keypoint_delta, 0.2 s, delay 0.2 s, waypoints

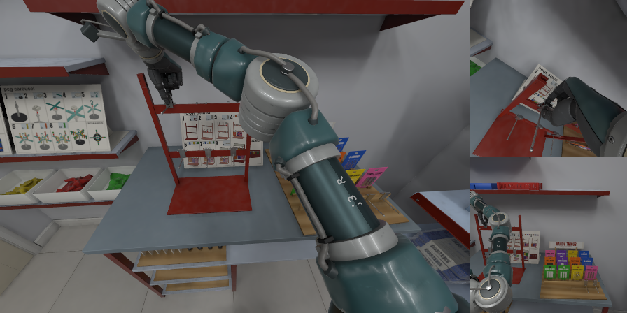R -212 168 502, 1 100 1, -1 -1 100, 2, tips 15 35 124, 16 60 125, 7 45 63, -11 43 56, -22 42 51. Base. Camera 571, 0 63 78, 100 0 0

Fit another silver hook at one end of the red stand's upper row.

R500506499500501506500501497t501511496i502490497m500500500r501499501l501499501 B500500500
